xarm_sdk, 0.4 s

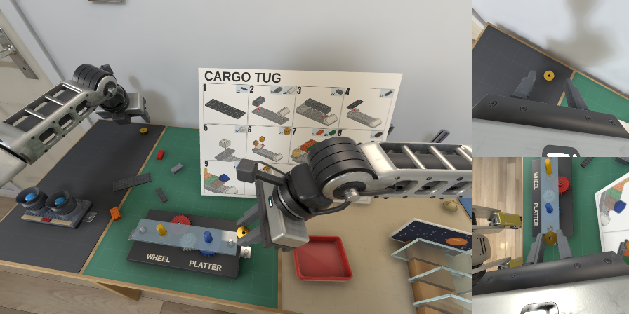R 274 -39 888, 3 52 -85, 100 -6 0, 24. L 664 246 869, 53 1 -85, 3 -100 0, 56. Base. Camera 119 -8 1263, 67 -7 -74, -10 -100 0
right.set_servo_cartesian([273.8, -39.0, 888.4, -179.9, -31.6, 86.6])
right.set_gripper_position(187)
left.set_servo_cartesian([664.0, 246.4, 869.0, 179.8, -31.9, 1.8])
left.set_gripper_position(432)
base.move(0.0, 0.0, 0.0)

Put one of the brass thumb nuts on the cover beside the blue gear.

right.set_servo_cartesian([273.3, -15.0, 875.7, -179.3, -32.1, 86.3])
right.set_gripper_position(1)
base.move(-0.1, 0.1, 0.0)
